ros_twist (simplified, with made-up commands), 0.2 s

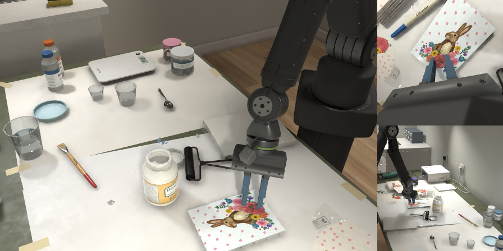R 437 -174 38, 41 2 -91, 5 -100 0, 23. Camera 988 -148 667, -75 -24 -61, -30 95 0

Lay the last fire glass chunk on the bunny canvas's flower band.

twist: {linear: {x: 0.053, y: -0.051, z: 0.107}, angular: {x: 0.00, y: 0.00, z: 0.04}}
gripper: {position: 0.030}
